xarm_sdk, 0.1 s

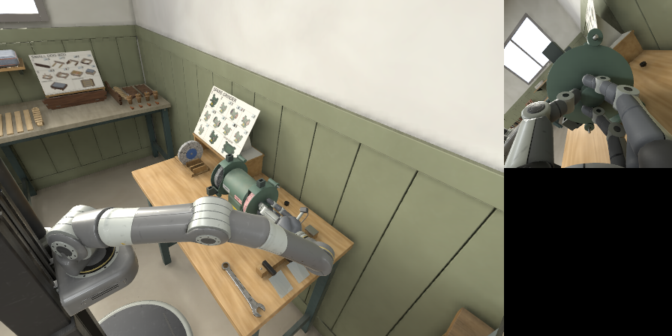R 635 -137 176, 5 100 -4, 70 -6 -71, 37, tips 0 -23 174, 30 -1 176, 0 38 179, -30 -1 176. Base. Camera 125 -645 882, 52 62 -58, 79 -61 5
arm.set_servo_cartesian([635.1, -137.1, 176.5, -93.3, -44.6, -0.3])
arm.set_gripper_position(208)
arm.move_thumb(0.0, -23.1, 174.4)
arm.move_index(30.3, -1.0, 175.6)
arm.move_middle(0.0, 37.5, 179.2)
arm.move_ring(-30.3, -0.9, 175.8)
base.move(0.0, 0.0, 0.0)

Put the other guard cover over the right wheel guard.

arm.set_servo_cartesian([635.8, -133.8, 175.8, -93.3, -44.6, -0.3])
arm.set_gripper_position(132)
arm.move_thumb(0.0, -21.2, 173.4)
arm.move_index(30.3, 0.0, 176.1)
arm.move_middle(0.0, 33.0, 178.2)
arm.move_ring(-30.3, 0.5, 176.4)
